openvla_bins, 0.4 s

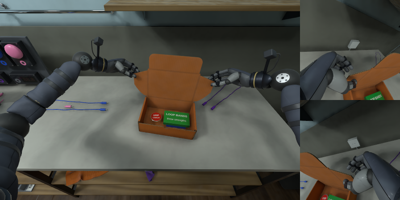R 277 -81 582, -87 30 40, 14 -62 77, 28, tips 15 27 123, 21 69 125, 4 70 125, -13 67 122, -28 69 109. L -71 -125 625, 84 51 19, -19 61 -77, 28, tips 15 -27 124, 21 -70 125, 4 -71 125, -12 -68 122, -27 -69 109. Base. Head 10 45. Camera 563, 0 -70 -71

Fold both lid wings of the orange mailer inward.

121 131 131 127 129 129 48 128 131 128 128 125 128 128 126 128 128 128 128 128 128 128 135 133 129 130 128 128 43 128 125 127 128 132 127 128 131 128 128 128 128 128 128 128 128 128 128 128 128
